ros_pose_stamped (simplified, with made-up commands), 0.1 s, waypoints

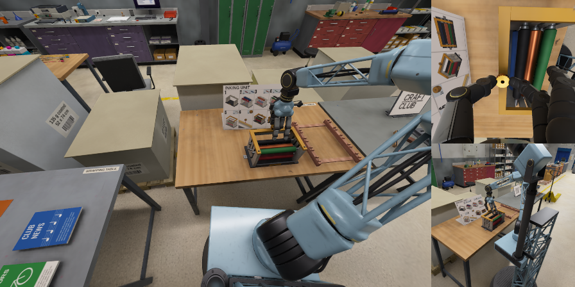R 625 -100 181, 0 -1 -100, -99 -13 0, 22, tips 0 -25 175, 30 97 176, 0 21 178, -30 94 176. Base. Head 3 52. Camera 15 207 769, 62 3 -79, 5 -100 0
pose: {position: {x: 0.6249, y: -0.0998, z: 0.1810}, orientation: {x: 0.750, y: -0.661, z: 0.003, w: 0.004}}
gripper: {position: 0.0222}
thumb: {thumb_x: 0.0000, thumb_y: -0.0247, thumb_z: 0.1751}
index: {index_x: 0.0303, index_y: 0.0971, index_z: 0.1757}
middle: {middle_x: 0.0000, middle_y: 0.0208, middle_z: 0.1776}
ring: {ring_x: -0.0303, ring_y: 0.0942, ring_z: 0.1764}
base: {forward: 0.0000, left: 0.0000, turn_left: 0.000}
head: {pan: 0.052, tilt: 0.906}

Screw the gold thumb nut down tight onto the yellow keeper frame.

pose: {position: {x: 0.6250, y: -0.1000, z: 0.1793}, orientation: {x: 0.753, y: -0.658, z: 0.007, w: 0.001}}
gripper: {position: 0.0077}
thumb: {thumb_x: 0.0000, thumb_y: -0.0058, thumb_z: 0.1681}
index: {index_x: 0.0303, index_y: 0.0967, index_z: 0.1759}
middle: {middle_x: 0.0000, middle_y: -0.0092, middle_z: 0.1645}
ring: {ring_x: -0.0303, ring_y: 0.0940, ring_z: 0.1764}
base: {forward: 0.0003, left: 0.0000, turn_left: 0.000}
head: {pan: 0.058, tilt: 0.909}
